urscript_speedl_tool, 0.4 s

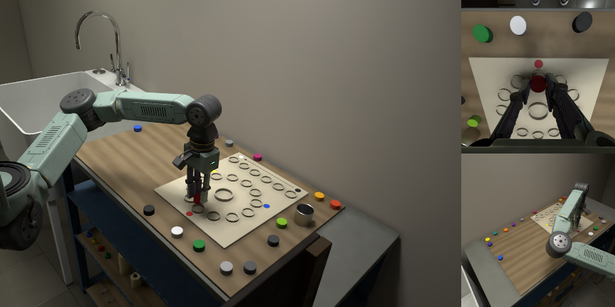R -33 605 793, 0 100 -1, -70 0 71, 28. Base. Camera 678, 5 51 86, 100 -9 0

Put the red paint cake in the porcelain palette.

speedl(in_tool([-0.002, 0.002, 0.063, 0.00, 0.00, 0.00]), a=5)
rq_move(214)
set_base([0.000, 0.000, 0.000])
